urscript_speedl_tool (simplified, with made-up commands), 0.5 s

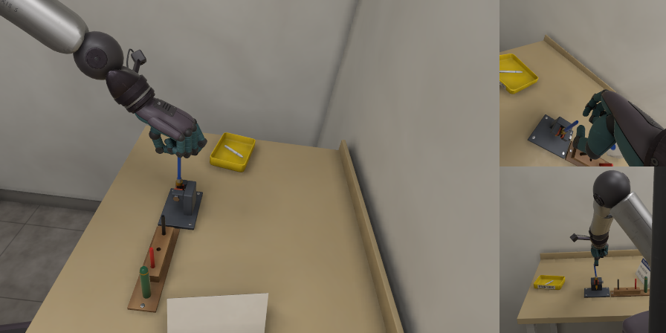R -94 426 565, 8 100 0, 100 -8 -6, 9, tips 18 30 107, 18 64 107, 7 44 74, -10 40 66, -22 39 59. Camera 582, 7 61 79, 99 -12 0

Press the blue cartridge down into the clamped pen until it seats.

speedl(in_tool([0.010, 0.000, 0.006, 0.00, 0.00, 0.00]), a=5)
rq_move(253)
set_thumb([-0.001, 0.010, 0.000])
set_index([0.002, -0.016, 0.002])
set_middle([0.000, 0.000, 0.000])
set_ring([0.000, 0.000, 0.000])
set_little([0.000, 0.000, 0.000])
